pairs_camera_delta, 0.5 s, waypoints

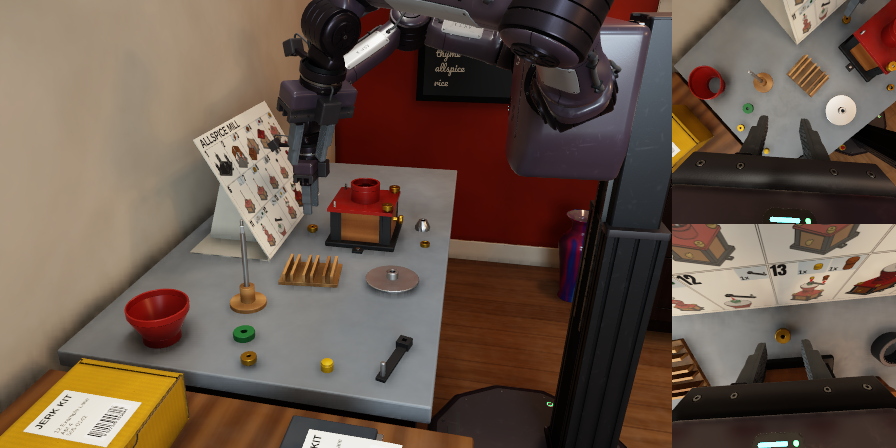R -60 -45 1319, 2 92 39, 24 -39 89, 44. L -46 -113 889, -19 78 60, 86 -17 49, 40. Base. Camera 553, -1 -92 -40

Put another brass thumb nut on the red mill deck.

R: position x=+1 y=+49 z=+19 rotation rx=+0.1 ry=-0.4 rz=+0.1 | L: position x=+0 y=+0 z=+0 | base forward=+0 left=+0 turn_left=+0.0
